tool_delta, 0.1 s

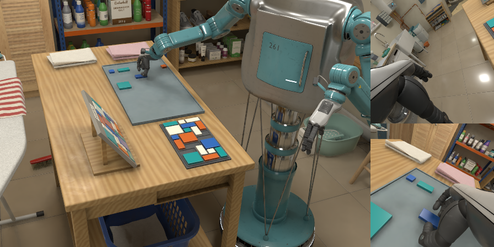R -182 901 1839, -29 95 -13, -40 1 92, 20, tips 17 23 107, 17 71 107, 6 44 74. L 434 775 1140, 1 100 2, 62 -3 78, 96, tips 15 12 123, 21 -106 124, 4 -106 125. Base. Camera 1782, 2 54 84, 100 -3 0

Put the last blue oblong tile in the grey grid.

R496511504498499503500t500500500i500500500m500500499 L500500500 B500500500
